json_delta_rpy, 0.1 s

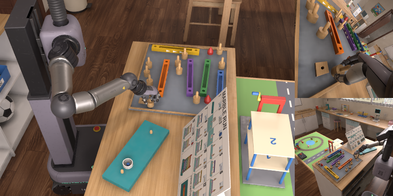R 425 -212 857, 0 0 -100, 92 40 0, 24, tips 14 21 105, 18 59 106, 3 56 106, -9 34 56. Base. Camera 422 -1283 1961, -1 70 -71, 100 -3 -3

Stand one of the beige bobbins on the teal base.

{"arm": {"position": {"x": 0.0, "y": 0.0, "z": 4.0}, "grip": 0.12}}
